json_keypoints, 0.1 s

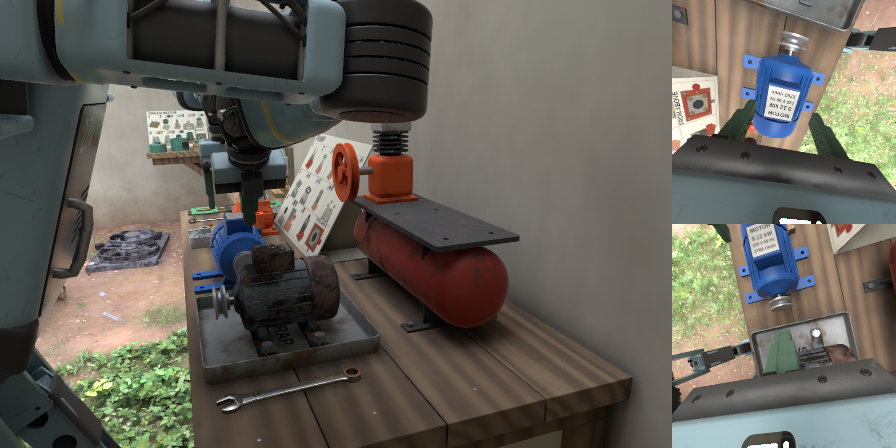R 314 114 179, 3 47 -88, 100 -4 1, 0. L 311 283 174, 1 -1 -100, -100 1 -1, 74. Base. Camera 185 -695 378, 32 91 -26, 94 -34 -2
{"right": {"points": [310.9, 57.3, 284.3, 303.9, 114.4, 178.6, 323.9, 113.6, 178.7]}, "left": {"points": [310.1, 283.6, 293.8, 263.6, 283.3, 173.5, 357.8, 282.4, 174.0]}, "base": [0.0, 0.0, 0.000]}

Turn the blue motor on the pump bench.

{"right": {"points": [310.9, 57.1, 284.6, 304.0, 114.2, 178.8, 323.9, 113.4, 178.9]}, "left": {"points": [309.9, 283.6, 292.7, 263.5, 283.2, 172.4, 357.7, 282.4, 173.0]}, "base": [0.1, 0.0, 0.000]}
